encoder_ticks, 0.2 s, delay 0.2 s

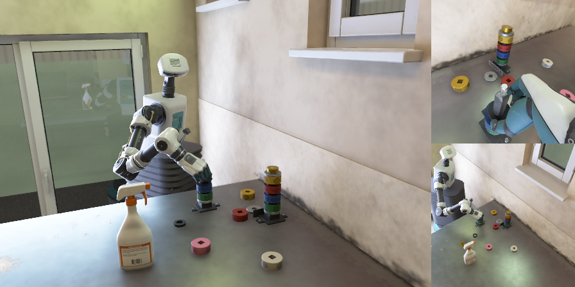R joints 40 50 104 69 -84 28, 569 -366 130, 2 47 -88, 100 -4 0, 29, tips 15 11 125, 15 66 126, 7 44 67, -10 42 60, -22 41 54. Torso joints 200. Base. Camera 1416 -1449 665, -57 78 -27, 81 58 -3
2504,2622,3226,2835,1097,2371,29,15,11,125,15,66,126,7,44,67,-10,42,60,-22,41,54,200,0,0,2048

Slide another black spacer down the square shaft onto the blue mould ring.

2493,2622,3225,2832,1107,2366,14,15,16,125,16,61,125,7,44,68,-10,42,59,-22,41,55,200,0,0,2048
